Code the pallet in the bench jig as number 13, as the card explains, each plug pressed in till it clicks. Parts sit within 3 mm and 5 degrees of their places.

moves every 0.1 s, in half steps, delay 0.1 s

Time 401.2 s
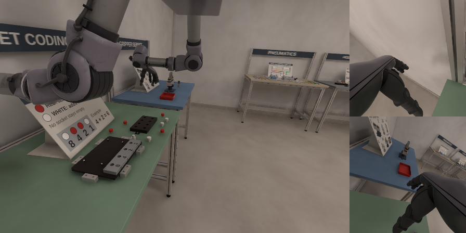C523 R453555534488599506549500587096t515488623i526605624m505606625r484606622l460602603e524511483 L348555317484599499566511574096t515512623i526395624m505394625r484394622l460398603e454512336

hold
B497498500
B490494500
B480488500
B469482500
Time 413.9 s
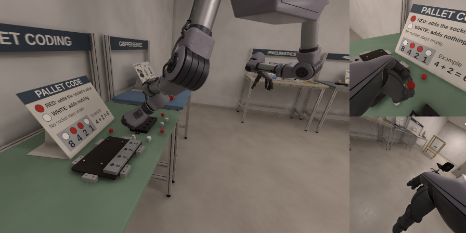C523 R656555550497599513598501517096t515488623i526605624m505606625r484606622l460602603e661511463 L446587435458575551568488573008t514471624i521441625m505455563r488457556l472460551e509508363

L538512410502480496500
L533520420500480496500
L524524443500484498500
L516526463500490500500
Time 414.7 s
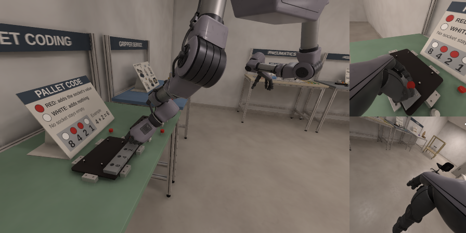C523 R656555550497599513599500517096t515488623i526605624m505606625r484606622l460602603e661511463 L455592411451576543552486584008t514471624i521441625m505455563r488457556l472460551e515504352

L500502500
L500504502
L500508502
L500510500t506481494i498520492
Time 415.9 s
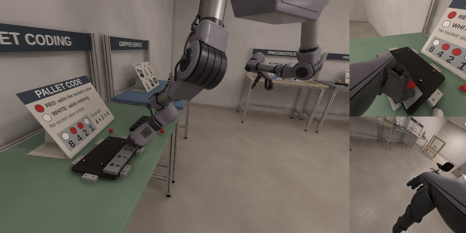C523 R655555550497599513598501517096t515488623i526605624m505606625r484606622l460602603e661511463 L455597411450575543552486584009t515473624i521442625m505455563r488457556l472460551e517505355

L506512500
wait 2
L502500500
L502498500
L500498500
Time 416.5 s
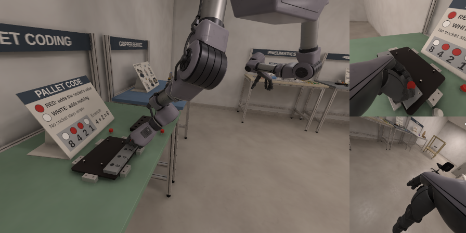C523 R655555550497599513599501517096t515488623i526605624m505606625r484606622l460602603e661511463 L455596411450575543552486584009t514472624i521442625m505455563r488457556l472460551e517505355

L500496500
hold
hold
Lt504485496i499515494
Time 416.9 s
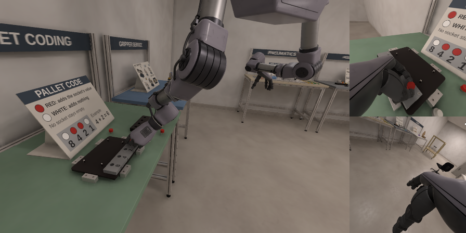C523 R656555550497599513599500517096t515488623i526605624m505606625r484606622l460602603e661511463 L455596411451576543552486584008t513472624i521442625m505455563r488457556l472460551e516505355

Lt501495499i499505498
L506478502500504502500t500501500i500499500
L518458509500506504500
L543454524500510506500t500502500
L570468539500514508500t501504500i501493500m500501504r500502504l500501503
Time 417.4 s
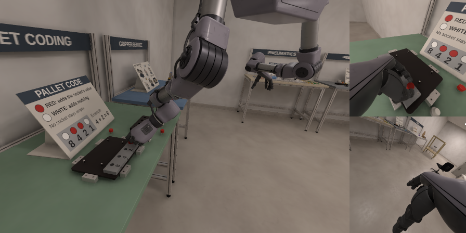C523 R656555550497599513598501517096t515488623i526605624m505606625r484606622l460602603e661511463 L457592412451575544554487583009t513472624i521441625m505455563r488457556l472460551e517504352

L586498546500516508500t501506500i501490500m500500506r500503506l500502505
L586524548500516510500t501509500i501488500m500500506r500502507l501502506
L576538543500514508500t501510500i501488500m500500506r500501506l500501505
L555532532502510506500t501511500i501489500m500501505r500500504
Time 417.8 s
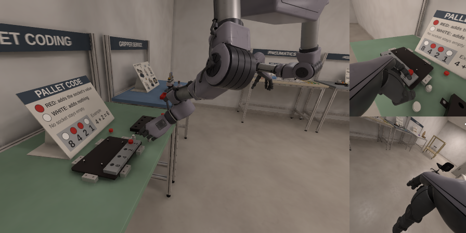C523 R656555550497599513599500517096t515488623i526605624m505606625r484606622l460602603e661511463 L475591422452572550564491576021t514480624i522431625m505455569r489460562l473462557e540507358

L527518515t501512500i501488500m500501504r500500503l500500502
L510506506500502502500t500512500i501489500
Lt500512500i501489500m500500501
Lt500511500i501489500m500500501
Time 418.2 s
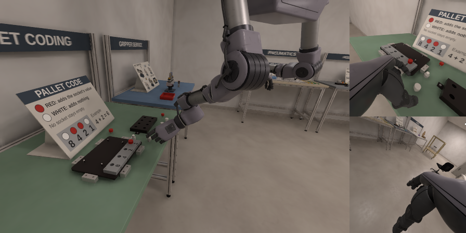C523 R656555550497599513599500517096t515488623i526605624m505606625r484606622l460602603e661511463 L480594425452571552567492574039t515492624i524418626m505457573r489460565l473462559e544508361

Lt500507500
Lt500503500
L496502500t500496500i500503500
L486508507t500491500i499507500
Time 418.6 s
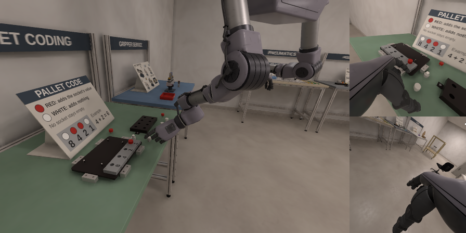C523 R656555550497599513599500517096t515488623i526605624m505606625r484606622l460602603e661511463 L480594425452571552567492574055t515502624i525407626m505457574r489460566l473462559e544508361

L475516515t500489500i499510500
L471522521t500488500i499511500
L473526519t500488500i499511500
L483526513t500498500i500502500
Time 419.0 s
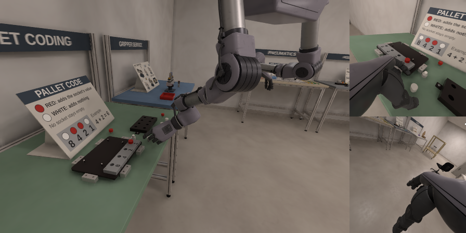C523 R656555550497599513599500517096t515488623i526605624m505606625r484606622l460602603e661511463 L476597428452571552567492574039t515491624i524417626m505457574r489460566l473462559e540510364

L492520506500498500500t501492500i500507499m500500498r500500499l500500499
L498510502t500501500i500502500m500500501r500500501l500500501
L500504500t500498500i500503500m500500501l500500501
Lm500500501r500500501l500500501
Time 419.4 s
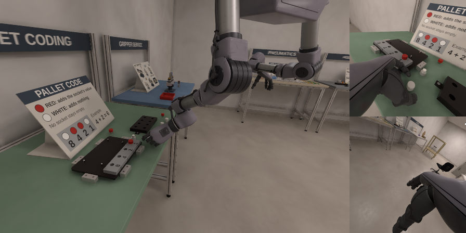C523 R656555550497599513599500517096t515488623i526605624m505606625r484606622l460602603e661511463 L473602430451570552566492574028t515483624i523425625m505457573r489460565l473462559e538512368

Lt500491499i499508499m500500498r500500499l500500499
Lt500499500i500501500m500500499r500500499l500500499
Lt500497500i500503500
Lt500497501i500504501m500500501
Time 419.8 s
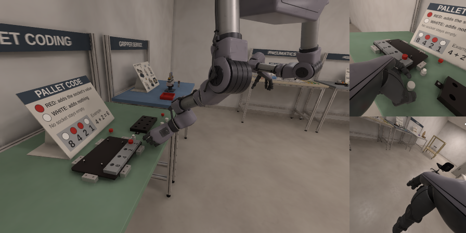C523 R656555550497599513599500517096t515488623i526605624m505606625r484606622l460602603e661511463 L473602429451571551566492574023t515480624i523429625m505457573r489460566l473462559e538512368

Lt500492500i499509500r500500501
Lt500489500i499511500
Lt500488500i500506500
Lt500494500i500505500
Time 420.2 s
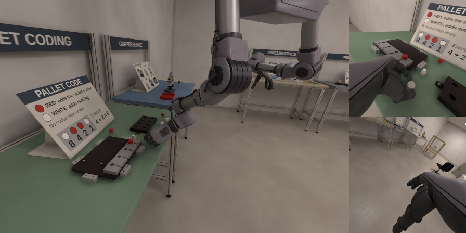C523 R656555550497599513599500517096t515488623i526605624m505606625r484606622l460602603e661511463 L473602429451571551566492574011t515473624i522437626m505457574r489460566l473462559e538512368

Lt500499500
Lt501494497i499512495m500500498r500500498l500500499
Lt502485494i499519492m500500497r500500497l500500497
Lt502481494i498519492
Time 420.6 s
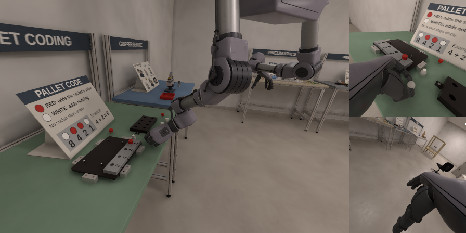C523 R656555550497599513599500517096t515488623i526605624m505606625r484606622l460602603e661511463 L473602429451571551566492574008t515472624i522440625m505457573r489460566l473462559e538512368

Lt503479494m500500497r500500497
Lm500500497r500500497l500500498
Lm500500497l500500498
L500500500t504481494m500500497r500500497l500500498
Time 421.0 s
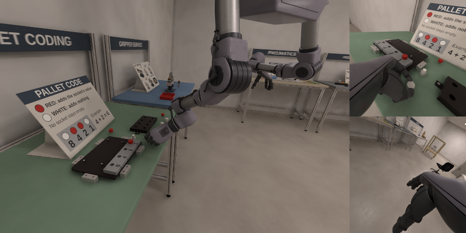C523 R656555550497599513599500517096t515488623i526605624m505606625r484606622l460602603e661511463 L473602430451570551566492574007t513470624i522441625m505456569r489460562l473462556e538512368

Lm500500497l500499498
hold
L498496498m500500497r500499497l500499498
L496476494502496498500
L489454484502490498500
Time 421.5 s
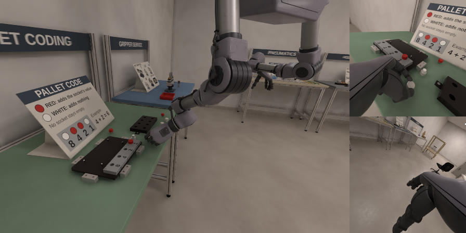C523 R656555550497599513599500517096t515488623i526605624m505606625r484606622l460602603e661511463 L473601429451570551566492574007t513470624i522441625m505456566r488459559l473461553e538512368

L476440463502482498500t505481494m500499498r500499499l500499499
L461438442502478498500
L449456422502478496500
L442478414504476496500
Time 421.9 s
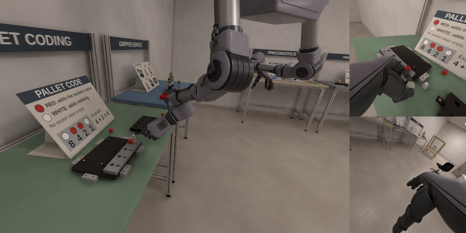C523 R656555550497599513598501517096t515488623i526605624m505606625r484606622l460602603e661511463 L469590422447571547557489581007t514470624i522441625m505456563r488458557l472461552e533508358

L440498413504476498500
L444512418504478498500
L459524436502482498500
L474530459500486498500
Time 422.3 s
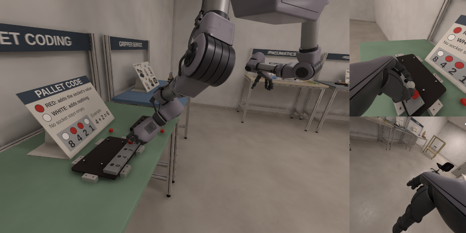C523 R656555550497599513598501517096t515488623i526605624m505606625r484606622l460602603e661511463 L456588404441571539543486589007t514470624i522441625m505455563r488458556l472460551e517501349

L489522482500492498500
hold
hold
hold
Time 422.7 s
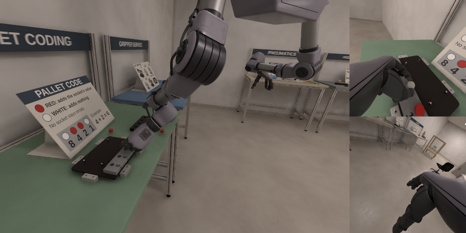C523 R656555550497599513599500517096t515488623i526605624m505606625r484606622l460602603e661511463 L453592398440571536537485592007t514470624i522441625m505455563r488458556l472460551e514501350

hold
L502500502
L502500504
L502504504
L500508500
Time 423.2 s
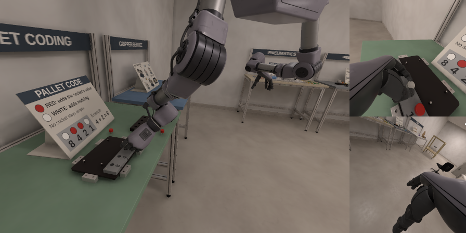C523 R656555550497599513599500517096t515488623i526605624m505606625r484606622l460602603e661511463 L453592399440571536537485592007t514470624i522441625m505455563r488458556l472460551e514502350

L500512498
L500512500
L500512502t506481494r500499499l500499499
L500512500
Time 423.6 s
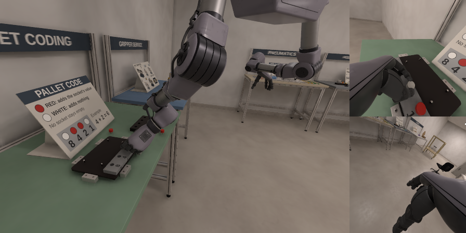C523 R656555550497599513599500517096t515488623i526605624m505606625r484606622l460602603e661511463 L453595399440571536537485592007t514470624i522441625m505455563r488458556l472460551e515503352

L502514500
L502514500
L504514498
hold
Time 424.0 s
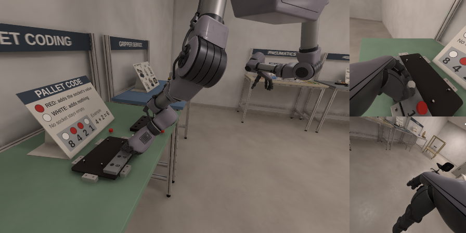C523 R656555550497599513598501517096t515488623i526605624m505606625r484606622l460602603e661511463 L453596399439571536537485592008t516471624i522441625m505455563r488457556l472459551e516504352

hold
L504510500t502480494
hold
hold
L502500500
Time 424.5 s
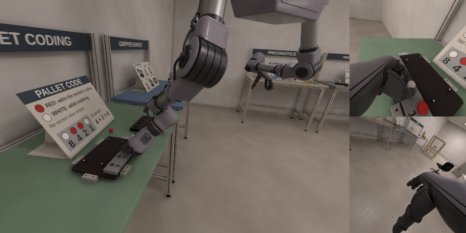C523 R655555550497599513599501517096t515488623i526605624m505606625r484606622l460602603e661511463 L453597399439571536537485592008t516471624i522441625m505455563r488457556l472459551e516504353

L500498500
L500498500
L500496500
hold
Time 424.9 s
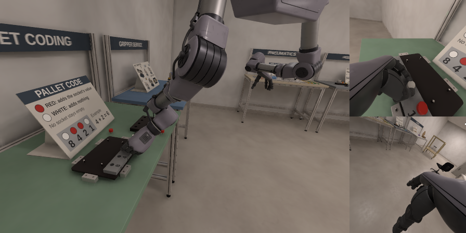C523 R656555550497599513599500517096t515488623i526605624m505606625r484606622l460602603e661511463 L453596399440571536537485592008t515471624i522441625m505455563r488457556l472459551e515504352

hold
L500500500t502485495i499513495
L500498500t501495499i500504499
L496482506500502500500t500501500i500499500
L491464516500504500500
L474452541498506502500t501501500
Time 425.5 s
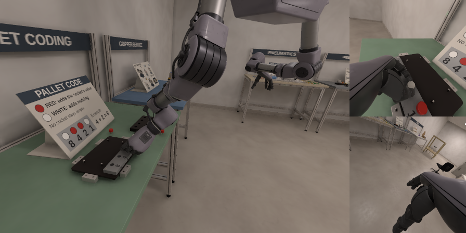C523 R656555550497599513598500517096t515488623i526605624m505606625r484606622l460602603e661511463 L453595399440572536537485592009t514471624i522439625m505455563r488457556l472459551e515503351

L461458564496508502500t500504500i500495500m500501504r500501503l500501503
L450476582498510502500t500507500i501491500m500501506r500501505l500501504
L444494591498510504500t500509500i501488501r500501505l500501504
L446508590498510504500t500510500i501488501m500500506r500501505l500501505
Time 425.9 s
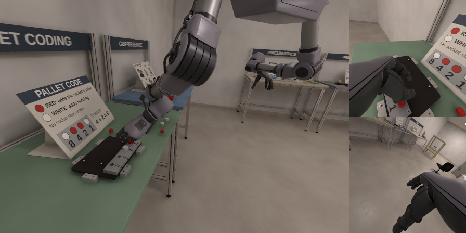C523 R656555550497599513599500517096t515488623i526605624m505606625r484606622l460602603e661511463 L446587411441571538542487590013t515474624i522436625m505456566r488458558l472460553e509504355

L446516592496510502500t500511500i501488500m500500506r500501505
L448522586496510502500t500512500i501488500r500501504l500501504
L450524582498510502500t500512500i501488500r500501503l500501502
L461524568498508502500t500512500i501489500l500501502
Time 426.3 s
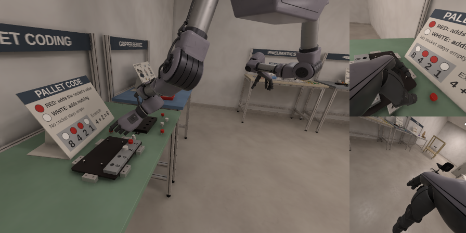C523 R656555550497599513599500517096t515488623i526605624m505606625r484606622l460602603e661511462 L434590430442571541549490587033t515487624i523421625m505457573r489459564l473461558e505511372

L470522551498506502500t500510500i501490500
L485514527t500506500
hold
hold
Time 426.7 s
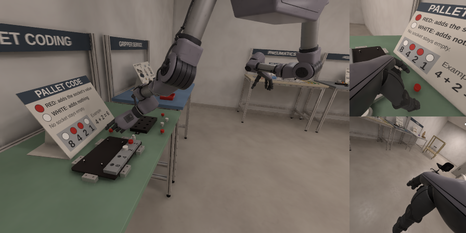C523 R656555550497599513599500517096t515488623i526605624m505606625r484606622l460602603e661511463 L427594442443571542553492584053t515500624i525408626m505457574r489460566l473462560e502514385

hold
L486510507t500498500i500501500
L472518511t500495500i499505500
L469524515t500491500i499508500
